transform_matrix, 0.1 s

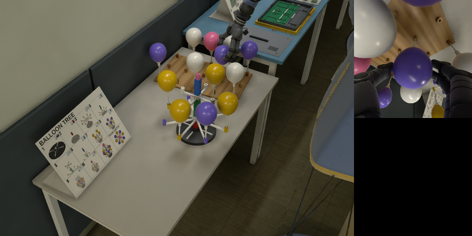R 709 -668 942, 31 30 -90, -69 72 0, 86, tips 0 -56 177, 15 52 178, -15 52 178. Base. Camera 218 1142 2138, 29 -69 -67, -92 -39 -1
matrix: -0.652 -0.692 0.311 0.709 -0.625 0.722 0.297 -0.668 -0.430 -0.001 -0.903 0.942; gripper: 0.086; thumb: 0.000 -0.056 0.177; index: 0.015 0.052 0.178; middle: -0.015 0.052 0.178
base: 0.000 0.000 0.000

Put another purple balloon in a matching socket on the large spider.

matrix: -0.651 -0.692 0.312 0.709 -0.625 0.722 0.296 -0.667 -0.430 -0.002 -0.903 0.973; gripper: 0.071; thumb: 0.000 -0.044 0.176; index: 0.015 0.041 0.177; middle: -0.015 0.041 0.177
